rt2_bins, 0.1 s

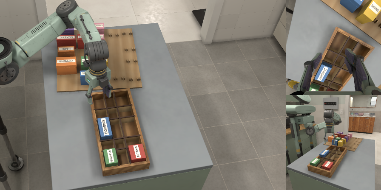R 595 -193 998, 0 -1 -100, 90 44 0, 68. Base. Camera 462 -1129 2136, 21 61 -76, 97 -23 8

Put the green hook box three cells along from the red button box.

0 127 152 128 128 128 152 109 128 128 128
